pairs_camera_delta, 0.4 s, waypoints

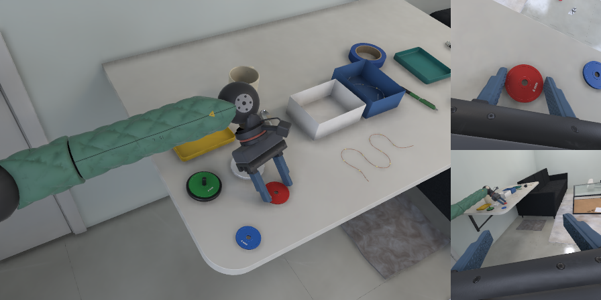R -243 599 47, 62 -51 60, 78 48 -40, 110. L 113 85 829, 41 88 23, -74 47 -47, 58. Camera 686, 5 -66 -75

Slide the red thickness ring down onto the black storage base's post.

R: position x=+0 y=+0 z=+0 rotation rx=+0.0 ry=+0.1 rz=+0.0 | L: position x=-10 y=-35 z=-32 rotation rx=+0.1 ry=+0.0 rz=+0.0 grip=-10
